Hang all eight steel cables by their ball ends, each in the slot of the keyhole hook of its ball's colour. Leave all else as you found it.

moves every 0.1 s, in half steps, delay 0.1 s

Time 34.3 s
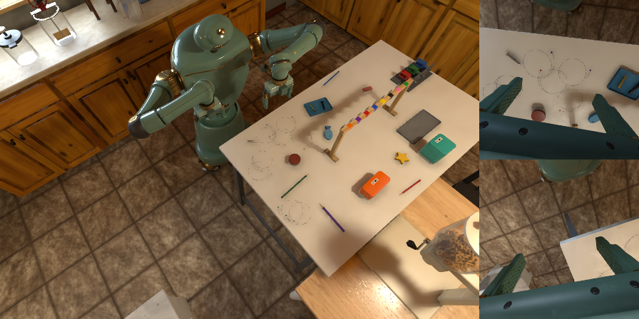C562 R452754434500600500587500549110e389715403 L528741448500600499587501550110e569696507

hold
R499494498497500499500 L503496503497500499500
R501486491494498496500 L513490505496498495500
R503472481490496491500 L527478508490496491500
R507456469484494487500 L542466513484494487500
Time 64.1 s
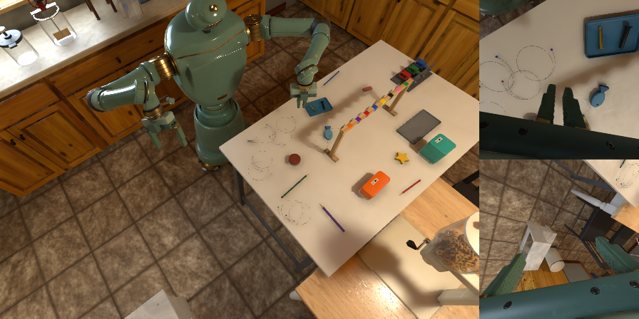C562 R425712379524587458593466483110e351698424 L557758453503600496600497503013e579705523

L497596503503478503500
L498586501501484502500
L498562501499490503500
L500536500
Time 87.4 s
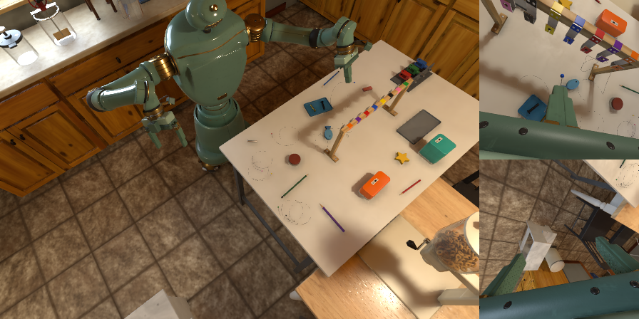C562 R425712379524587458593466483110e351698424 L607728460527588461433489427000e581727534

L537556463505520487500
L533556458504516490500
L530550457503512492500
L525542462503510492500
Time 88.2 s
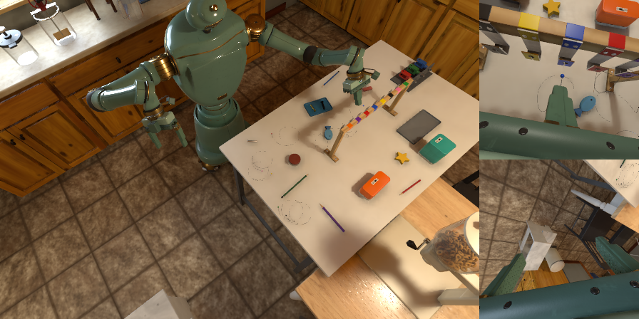C562 R425712379524588458593466483110e351698424 L620748446529588462418502443000e574739519

L503500492
hold
hold
hold
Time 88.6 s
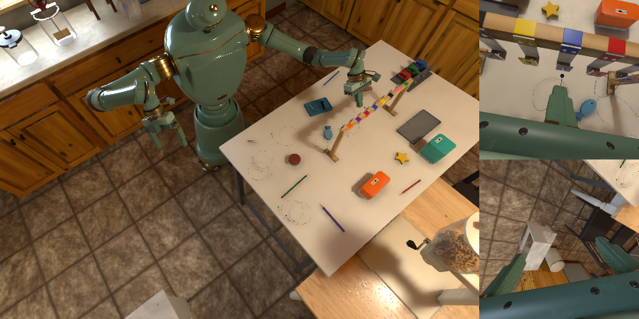C562 R425712379524588458593466483110e351698424 L621748444529587461418502443000e574739518

hold
hold
hold
hold
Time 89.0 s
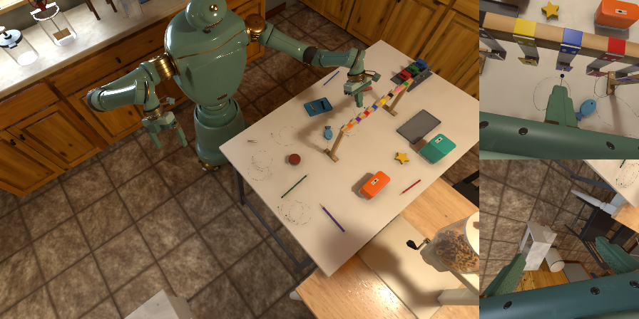C562 R425712379524588458593466483110e351698424 L621748444530587461418502443000e574739518

hold
hold
hold
hold
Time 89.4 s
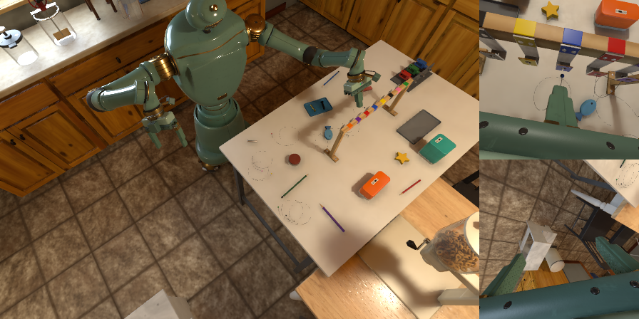C562 R425712379524588458593466483110e351698424 L621748444530587461418502443000e574739518

hold
hold
L503498497
L505498491
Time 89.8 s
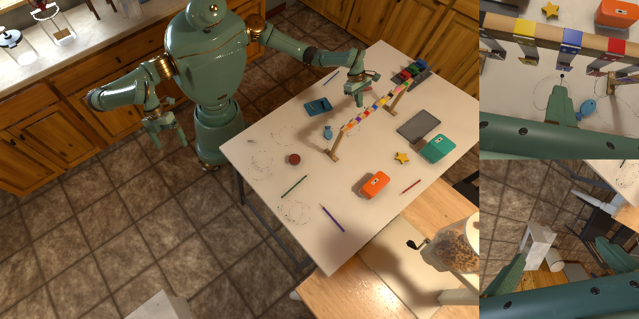C562 R425712379524588458593466483110e351698424 L621748444530587461418502443000e574739518

L505498491
L506498493
L506498493
L505500491
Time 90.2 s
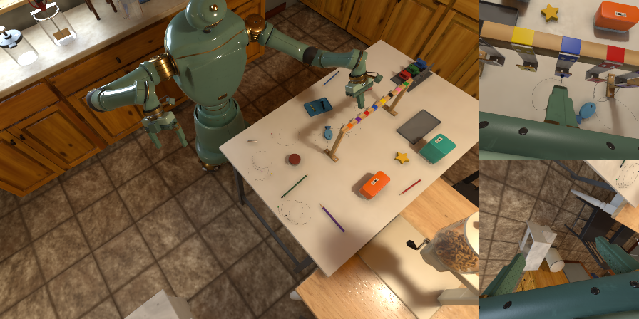C562 R425712379524588458593466483110e351698424 L622748442529587461418502443000e574738516

L505500491
L504502494
L504506498
L501510502
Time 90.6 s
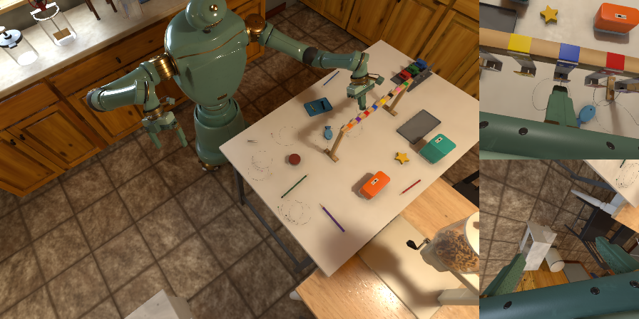C562 R425712379524588458593466483110e351698424 L623749441529587461418502443000e573737514

L499510503
L498508501
L500504500
hold
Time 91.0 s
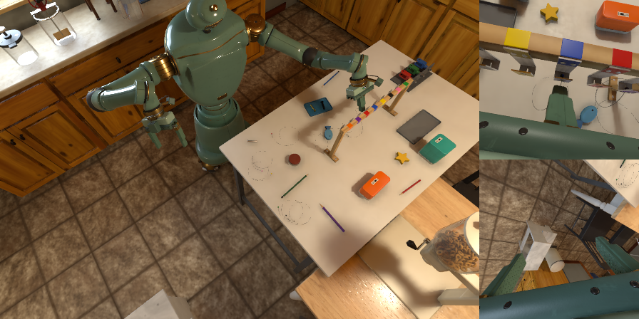C562 R425712379524588458593466483110e351698424 L623751441530587461418502443000e573738515

hold
hold
hold
hold
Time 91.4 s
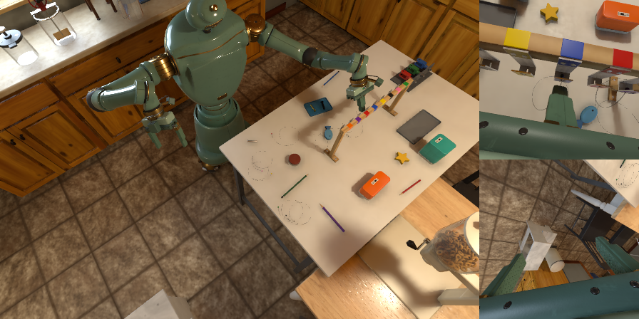C562 R425712379524588458593466483110e351698424 L624751441530587461418502443000e573738515

hold
hold
hold
hold
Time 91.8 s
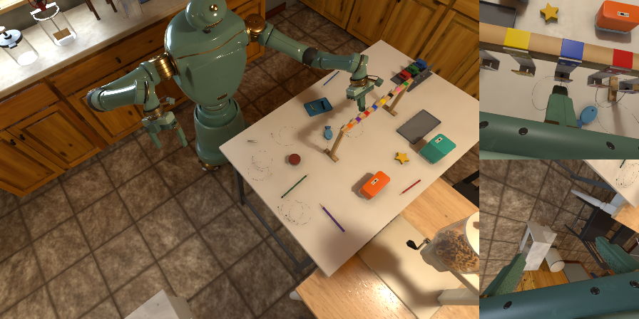C562 R425712379524588458593466483110e351698424 L624751441530587461418502443000e573738515

hold
hold
hold
L499498503500500500513
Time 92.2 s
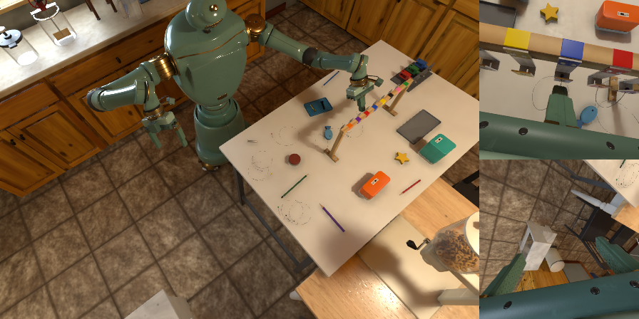C562 R425712379524588458593466483110e351698424 L624751441530587461418502443000e573738515

hold
hold
hold
hold
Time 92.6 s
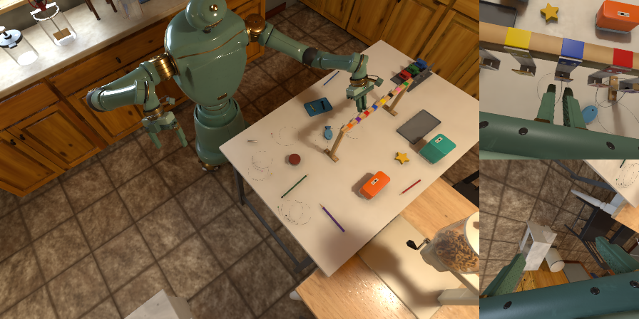C562 R425712379524588458593466483110e351698424 L624751441530587461418502443013e573738515

hold
hold
hold
hold
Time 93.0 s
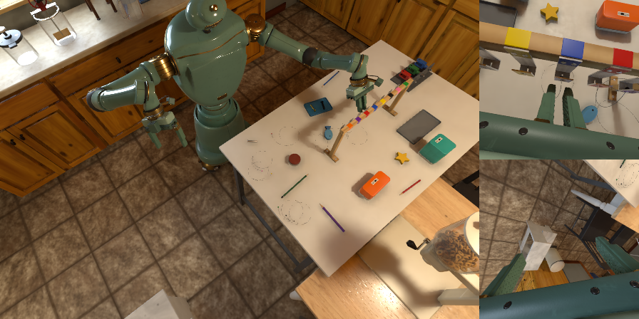C562 R425712379524588458593466483110e351698424 L624751441530587461418502443013e573738515

hold
L491496510
L481492523e500516515
L467488540499496503500
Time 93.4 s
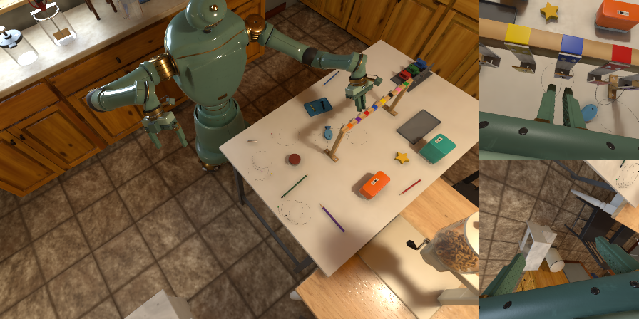C562 R425712379524588458593466483110e351698424 L622751442530587461418502443013e573739516

L450486551499492507500
L434490538498474516500
L421494513495456526500
L415500494493444531500
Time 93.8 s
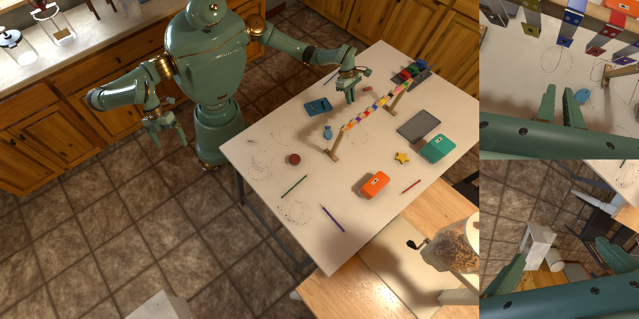C562 R425712380524588458593466483110e351697425 L610748450528588462427495432013e574743524

L415502483493436535500
L415504479493432535500
L417504478494432533500
L415504479496430532500
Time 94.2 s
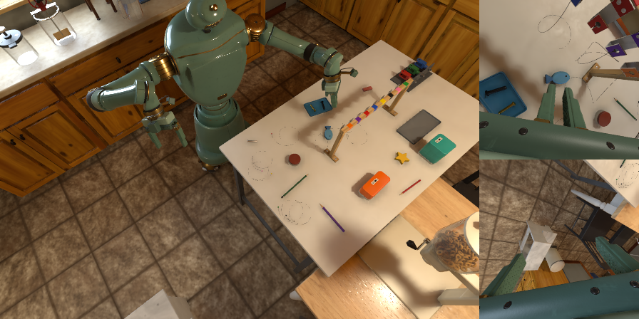C562 R425712379524588458593466483110e351697424 L592749446524592470471477407013e575739523

L415502479495430530500e501464471
L415502479497430529500e498464468
L415502479496430528500e496460465
L415502479497428525500e493458462
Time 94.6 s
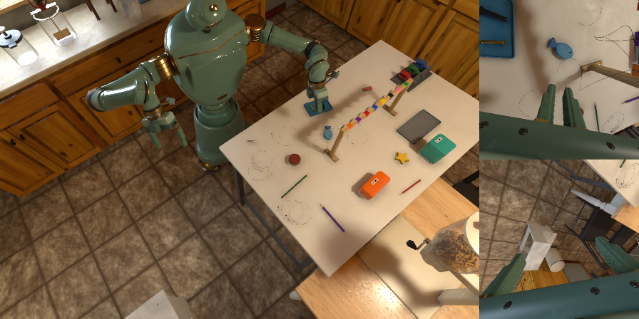C562 R425712379524588458593466483110e351698424 L573749441517596477528473408013e576731517

L417502478499428524500e488458460
L417500478501428523500e484458457
L415500479502428521500e481460454
L417502478503428518500
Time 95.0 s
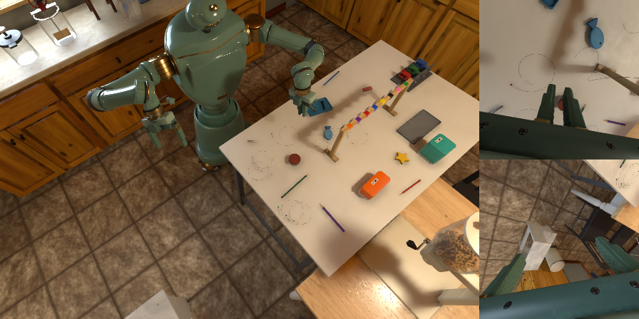C562 R425712379524588458593466483110e351697424 L555750436512598485576481438013e573722508

L417502478503428518500
L418504480504428516500
L423510480506428515500
L432534482505432513500e470498463
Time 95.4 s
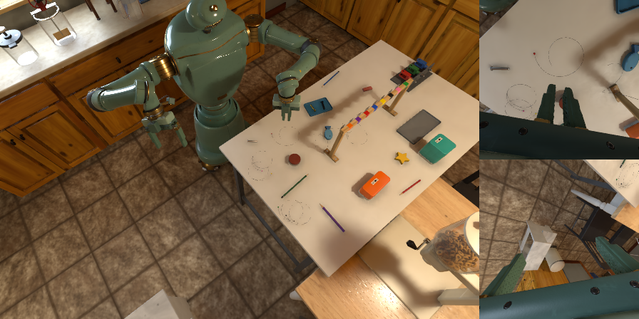C562 R425712379524587458593466483110e351698424 L536751431506600493599493487013e567713498

L446560485504442509500
L466582492503456507500
L483594496502468506500
L495594498502478504500
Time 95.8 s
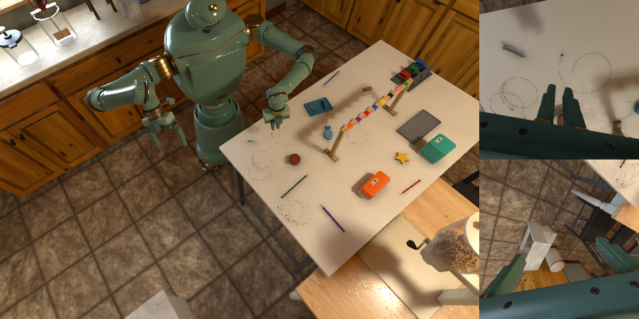C562 R425712379524588458593466483110e351697425 L526766428501600499596499527013e562715491

L498582501502486504500
L499558503501490502500
L501536502500494500500
L501516502
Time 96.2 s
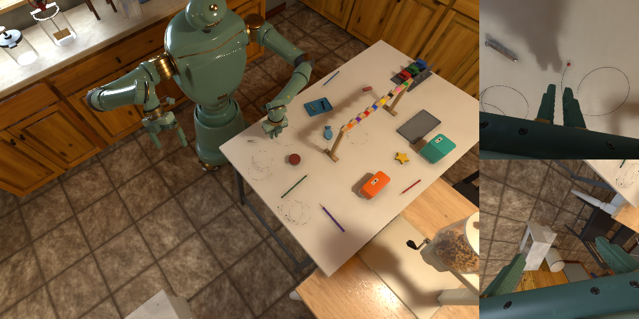C562 R425712379524588458593466483110e351697425 L526782428500600500593500538013e561726491

L500504500498500501500
L500498500
hold
hold
hold
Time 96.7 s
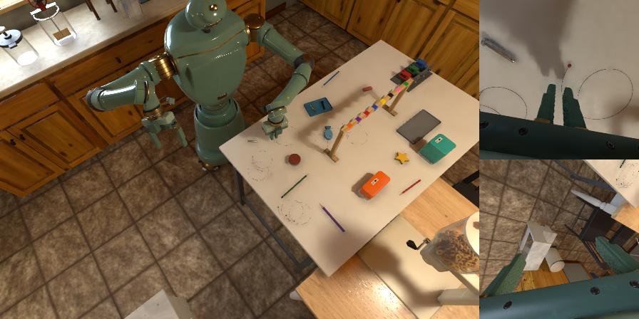C562 R425712379524588458593466483110e351697425 L526783428499600500592501538013e561727491

L499506509500498500500
L498516516500496500500
L496522517500496500500
L495522513
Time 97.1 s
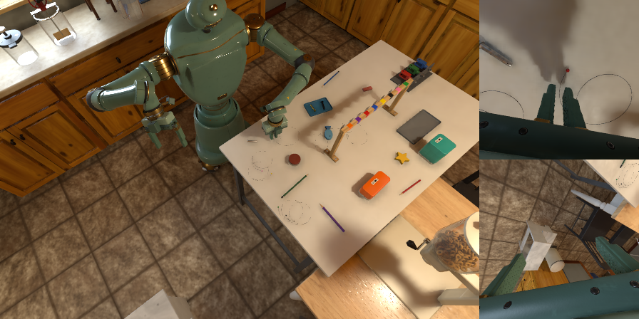C562 R425712379524588458593466483110e351697425 L526786430500600500592501540013e561728493

L497518508e499518503
L499512503e498514501
Le497506499
hold
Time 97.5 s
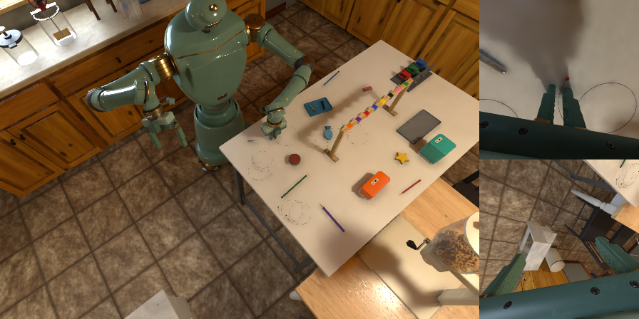C562 R425712379524588458593466483110e351698424 L525789431499600500592501540013e562731494

L500500500499498498497
hold
L501500502500500500497
hold
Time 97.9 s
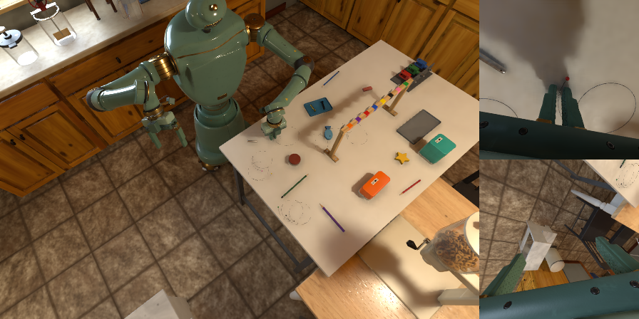C562 R425712379524588458593466483110e351697425 L525789431500600500591500541003e561731494

L500500500500500500497
hold
hold
hold
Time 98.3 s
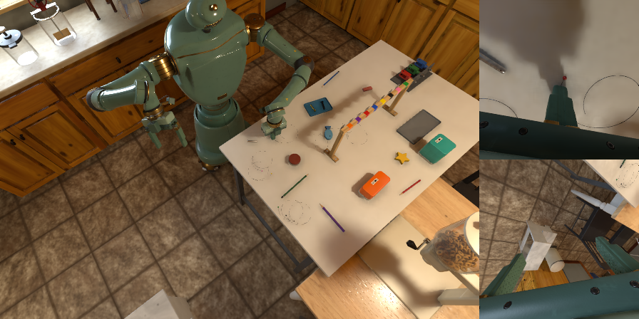C562 R425712379524588458593466483110e351697425 L525789431500600500591500541000e561731494

hold
hold
L500492500500502500500
L501482502
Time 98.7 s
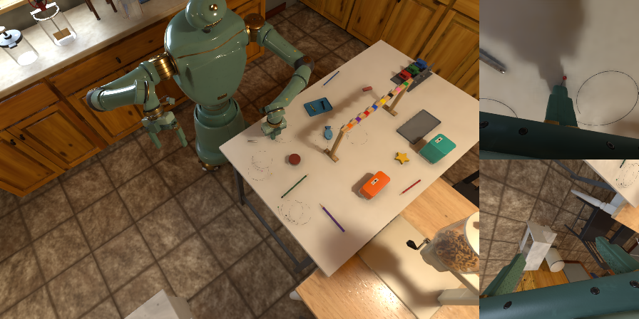C562 R425712379524588458593466483110e351697425 L525789431500600500591500541000e561731494

L501466502497504499500
L503452501497508497500
L507432501495514498500
L509418501492518497500
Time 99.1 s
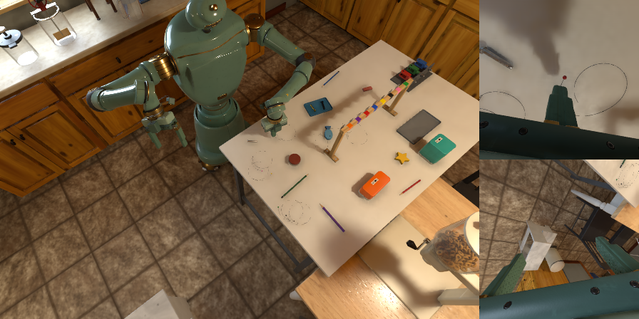C562 R425712379524588458593466483110e351697425 L526780431501600498593500536000e563727494

L511408500491524493500
L513400499490528491500
L513396499487532490500e508452510
L511392500487536488500e506454508
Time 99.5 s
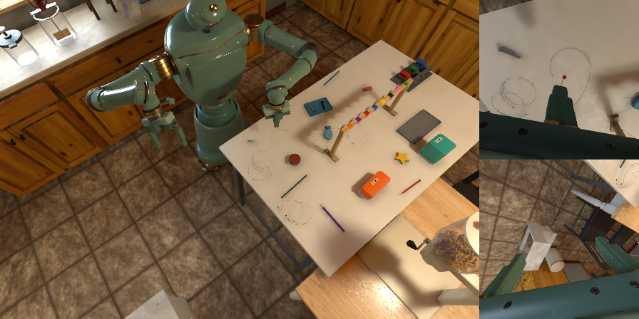C562 R425712379524588458593466483110e351697425 L528759431505599489598497517000e565716496

L513390499488538486500
L512388497487538484500
L510390498489536483500
L508396499489536483500
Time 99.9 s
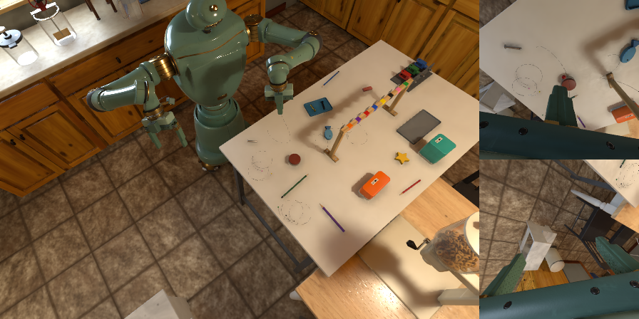C562 R425712379524587458593466483110e351698424 L531738430510597478599488493000e566704498

L507412497489530485500e492466501
L508430499493522488500
L504452500496516491500
L502470499498510494500
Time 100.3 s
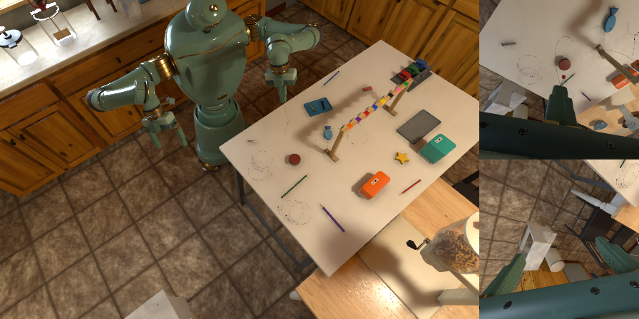C562 R425712379524588458593466483110e351698424 L533718429514594468593476472000e565696499

L500486500498504496500
hold
hold
hold
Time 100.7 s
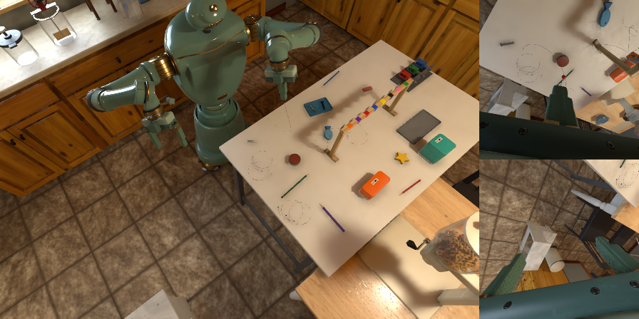C562 R425712379524588458593466483110e351698424 L533714429516593466590473467000e564693500

hold
hold
hold
hold
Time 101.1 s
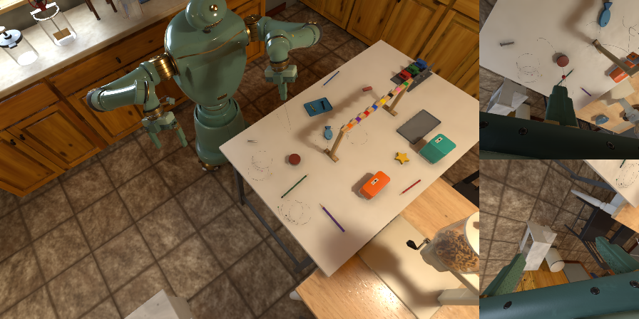C562 R425712379524588458593466483110e351698424 L533714429516593466591473468000e564693500

hold
hold
hold
hold
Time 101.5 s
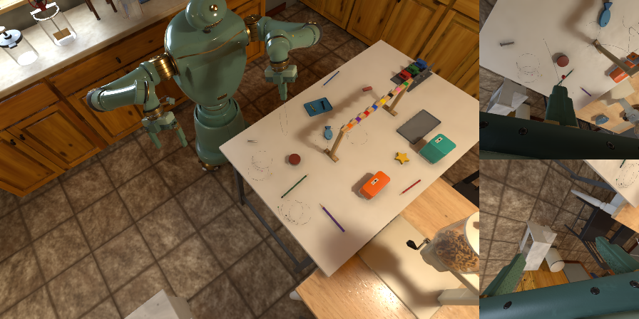C562 R425712379524588458593466483110e351698424 L533714429516593466591473468000e564693500

L506498504499504498500
L511500506501510497500
L522502511501516493500
L530502516504524490500
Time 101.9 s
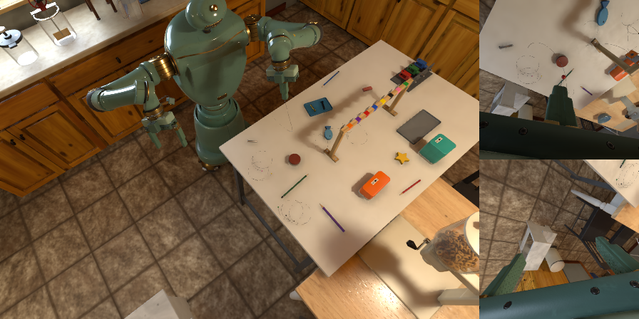C562 R425712379524588458593466483110e351698424 L535714430516593465588471463000e565694500

L541504522507534484500
L551506524505540481500
L562506529506546478500
L568506533510552477500
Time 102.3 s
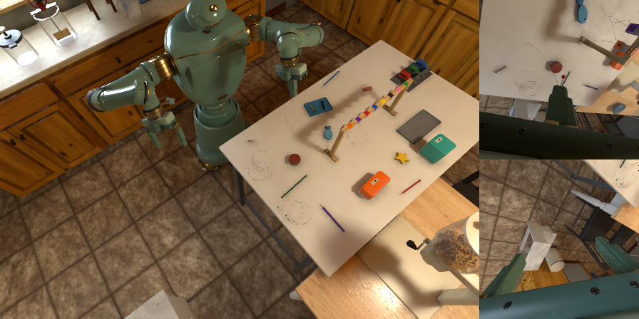C562 R425712379524588458593466483110e351698424 L545715435518592464571463440000e570699505

L570508534511554474500e526522548
L572508533512556471500e525520550
L573506535512556471500e522524547
L573508535513556473500e519526546
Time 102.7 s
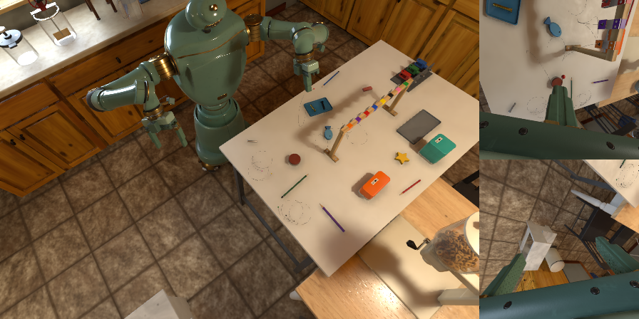C562 R425712379524588458593466483110e351698424 L559717441521591463536458417000e576705515

L572506533513554473500
L572508533513554473500e513528542
L571510531513554473500e511528537
L570514528512552471500e508536529
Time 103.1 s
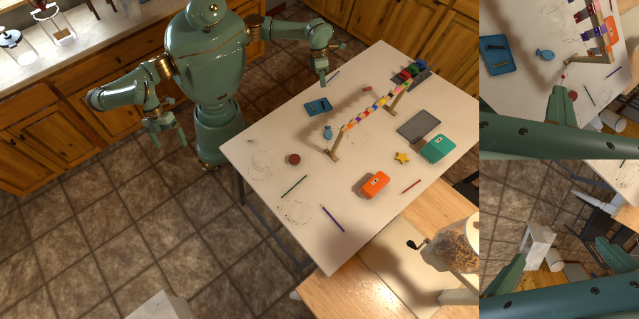C562 R425712379524587458593466483110e351698425 L578719450524590463484466407000e580712525

L568522518511548474500
L564526508512544476500
L559534495511538478500
L552542485508532482500
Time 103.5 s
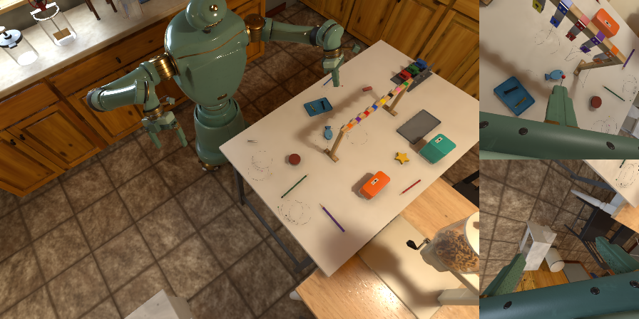C562 R425712379524587458593466483110e351698424 L593724453527588462447480418000e581721529

L547552472507526486500
L542558465506520489500
L535558460503514490500
L530554457501510493500
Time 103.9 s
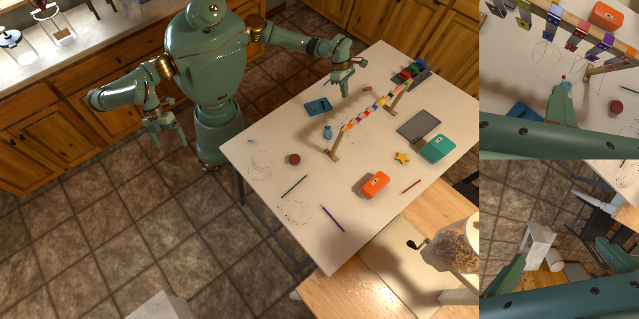C562 R425712379524587458593466483110e351698424 L602735448527588462432489427000e578732524

L527544461501508493500
L522536465500506494500
L515526472500506496500
L511516480
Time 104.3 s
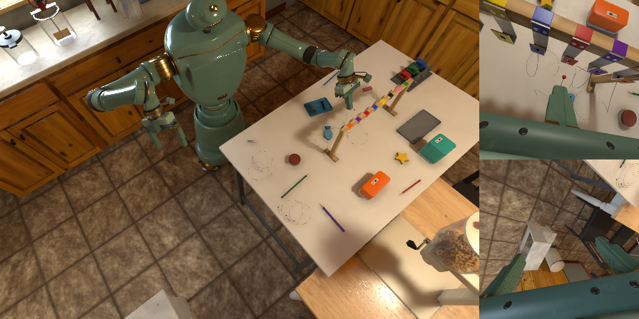C562 R425712379524588458593466483110e351698424 L609747439528588461427494432000e574738517

L507506486
L503502492
hold
hold
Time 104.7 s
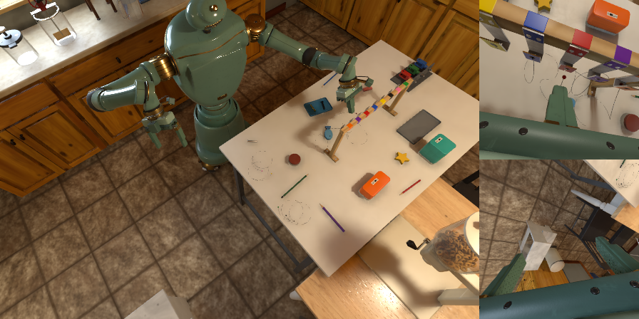C562 R425712379524588458593466483110e351698424 L611749437529588461426495433000e573738515

hold
hold
hold
hold
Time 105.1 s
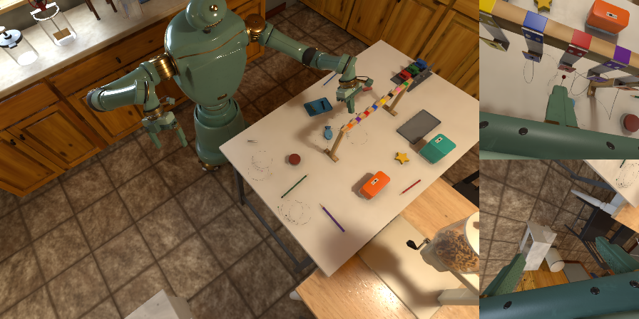C562 R425712379524588458593466483110e351698424 L611749436529588461426495433000e573738515

hold
hold
hold
L500498500
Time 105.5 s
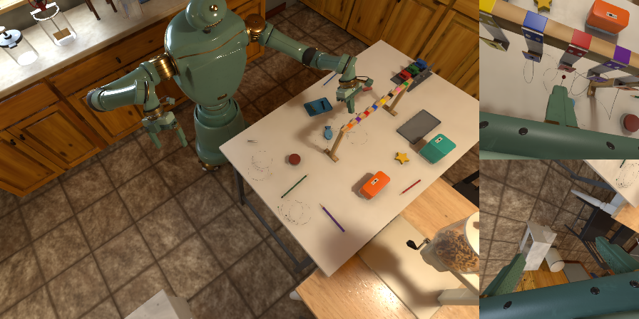C562 R425712379524588458593466483110e351698424 L611749436529588461426495433000e573738515

hold
hold
hold
hold
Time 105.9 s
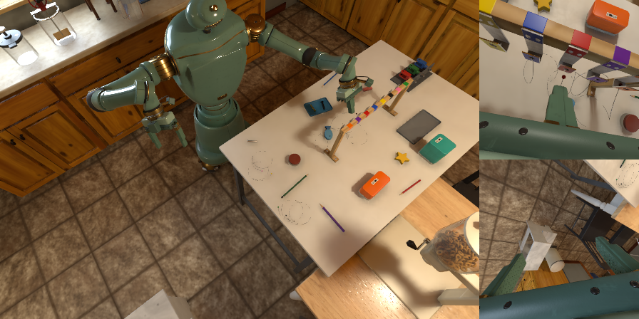C562 R425712379524588458593466483110e351698424 L611749436529588461426495433000e573738515

L501498497
L506496493
L508496492
L508496492
